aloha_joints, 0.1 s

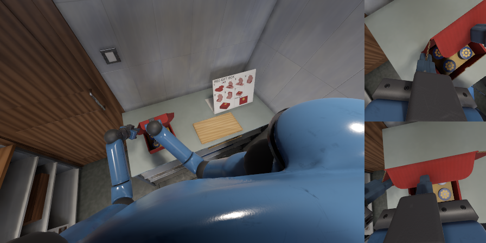R joints -33 8 105 -18 -79 28, 551 6 211, 62 4 -78, 5 -100 0, 0. L joints -3 4 105 20 -77 -39, 564 119 184, 50 -36 -79, -66 -74 -8, 2. Torso joints 785. Base. Camera 95 -25 897, 50 -19 -84, -35 -94 0
[-0.046, 0.070, 1.841, 0.349, -1.352, -0.689, 0.02, -0.571, 0.146, 1.830, -0.316, -1.382, 0.481, 0.00, 0.785, 0.000, 0.000, 0.000]

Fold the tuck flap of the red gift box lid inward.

[-0.046, 0.071, 1.840, 0.346, -1.353, -0.684, 0.01, -0.574, 0.165, 1.895, -0.308, -1.468, 0.459, 0.43, 0.785, 0.000, 0.000, 0.000]
